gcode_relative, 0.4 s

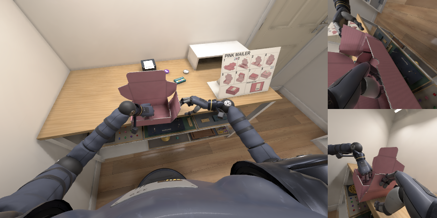R 463 -190 889, 7 69 -72, 62 54 57, 44, tips 15 17 124, 24 75 125, 7 77 126, -10 40 66, -22 39 59. L 507 34 821, 42 21 -88, -11 98 18, 3, tips 15 -37 125, 23 -53 124, 6 -57 126, -10 -40 66, -21 -39 60. Base. Head -10 55. Camera 119 -13 1412, 57 -10 -81, -18 -98 0

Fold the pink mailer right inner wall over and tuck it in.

T1 G91 G1 X12.7 Y20.3 Z8.1 A-4.4 B-9.3 C12.2 S44.8
T1 M100 (index) 0.3 1.8 0.8
T2 G91 G1 X0.0 Y0.0 Z0.0 A0.0 B0.0 C0.0 S17.4
T2 M100 (index) 1.1 -2.6 0.4
